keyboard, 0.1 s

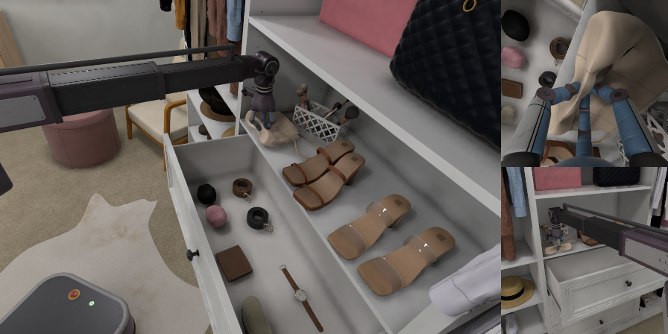R 110 614 951, 10 99 4, 93 -10 36, 7, tips 0 -13 147, 9 5 147, -9 5 147. Camera 917, 7 65 76, 99 -10 0

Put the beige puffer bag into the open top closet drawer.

> x7
